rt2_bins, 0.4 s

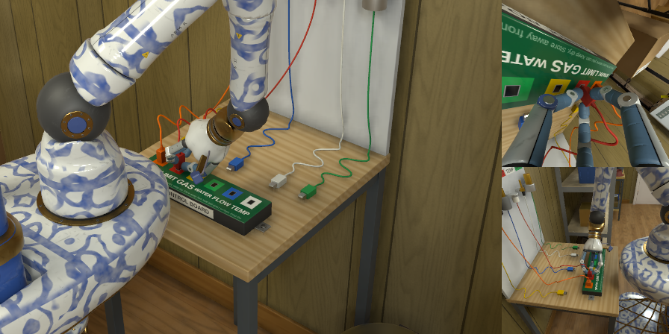R 355 58 798, 4 70 -72, -2 72 70, 15, tips 0 -13 148, 14 8 144, -16 7 145. Camera -647 -910 1717, 65 52 -56, 62 -78 0

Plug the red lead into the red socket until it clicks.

0 128 128 127 126 127 128 253 128 135 123 128 128 128 128 128 128
